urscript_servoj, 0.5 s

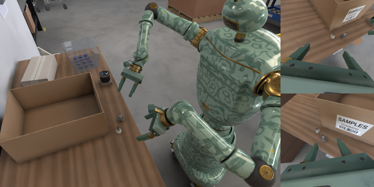R joints -45 132 37 120 -146 26 60, 565 -188 139, 61 39 -68, 60 -80 8, 62. L joints 74 38 -64 115 -151 80 9, 563 68 147, 53 -45 -72, -64 -77 0, 110. Torso joints 256. Camera 752 497 779, -27 -68 -68, -93 38 0
servoj([-0.7925, 2.2975, 0.6452, 2.0904, -2.5407, 0.4625, 1.0445]) # right
rq_move(111) # right
servoj([1.2959, 0.6641, -1.1220, 2.0021, -2.6279, 1.3894, 0.1489]) # left
rq_move(1) # left
set_torso([0.256])

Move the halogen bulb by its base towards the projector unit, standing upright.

servoj([-0.9389, 2.4720, 0.6500, 1.9165, -2.3988, 0.3331, 1.0547]) # right
servoj([1.2965, 0.6642, -1.1210, 2.0023, -2.6264, 1.3892, 0.1483]) # left
